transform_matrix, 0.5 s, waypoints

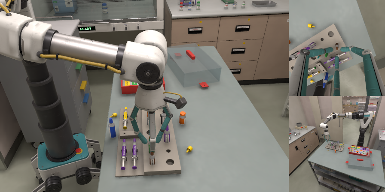R 327 -697 106, -1 1 -100, -98 -22 0, 27, tips 0 -20 199, 17 10 199, -17 10 199. Base. Camera 151 -1183 629, 26 78 -57, 94 -34 -4
matrix: 0.219 -0.976 -0.007 0.327 -0.976 -0.219 0.011 -0.697 -0.012 0.004 -1.000 0.106; gripper: 0.027; thumb: 0.000 -0.020 0.199; index: 0.017 0.010 0.199; middle: -0.017 0.010 0.199
base: 0.000 0.000 0.000

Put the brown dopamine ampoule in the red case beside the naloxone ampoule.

matrix: 0.220 -0.976 -0.002 0.326 -0.976 -0.220 -0.002 -0.698 0.002 0.002 -1.000 0.046; thumb: 0.000 -0.019 0.199
